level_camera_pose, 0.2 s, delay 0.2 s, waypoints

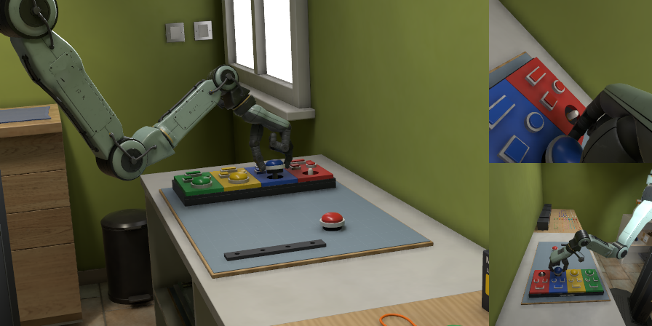R 55 485 1975, 5 98 -18, 97 0 25, 29, tips 20 23 148, 19 89 150, 8 55 75, -13 52 68. Base. Camera 572, -1 24 97, 100 5 0
R514621744505598482597500525029t500500500i500500500m500500500r500500500 B500500500

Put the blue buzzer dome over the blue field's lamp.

R514622744504598482597500525014t502525494i504474494m500499501
